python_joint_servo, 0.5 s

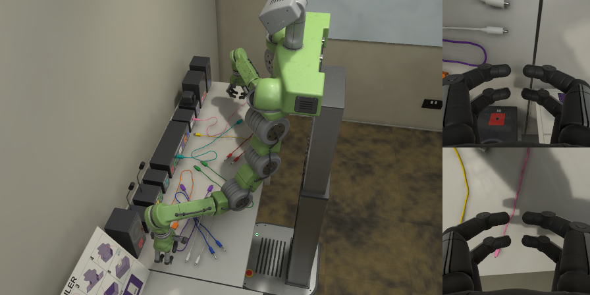R joints 54 -4 50 56 135 129 84, 339 -552 929, 0 2 -100, 100 -8 0, 15, tips 19 -15 131, 18 15 130, -18 15 131, -18 -16 131. L joints 41 4 23 83 126 141 -5, 398 470 924, 0 0 -100, -1 100 0, 14, tips 18 15 131, 18 -15 130, -18 -15 131, -18 15 131. Torso joints 825. Base. Camera -36 1173 2249, 20 -69 -70, -97 -24 -4
right.servo_j([0.950, -0.066, 0.870, 0.975, 2.352, 2.246, 1.465])
right.gripper.move(0.015)
right.move_thumb(0.019, -0.015, 0.131)
right.move_index(0.018, 0.015, 0.130)
right.move_middle(-0.018, 0.015, 0.131)
right.move_ring(-0.018, -0.016, 0.131)
left.servo_j([0.714, 0.061, 0.404, 1.441, 2.196, 2.456, -0.088])
left.gripper.move(0.014)
left.move_thumb(0.018, 0.015, 0.131)
left.move_index(0.018, -0.015, 0.130)
left.move_middle(-0.018, -0.015, 0.131)
left.move_ring(-0.018, 0.015, 0.131)
torso.move(0.825)
base.move(0.000, 0.000, 0.000)

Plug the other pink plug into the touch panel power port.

right.servo_j([1.081, 0.136, 0.608, 0.905, 2.469, 2.021, 1.844])
right.move_thumb(0.018, -0.016, 0.130)
right.move_index(0.018, 0.015, 0.131)
right.move_ring(-0.018, -0.015, 0.131)
left.servo_j([0.714, 0.063, 0.403, 1.439, 2.196, 2.455, -0.087])
left.gripper.move(0.015)
left.move_thumb(0.018, 0.016, 0.131)
left.move_ring(-0.018, 0.016, 0.130)
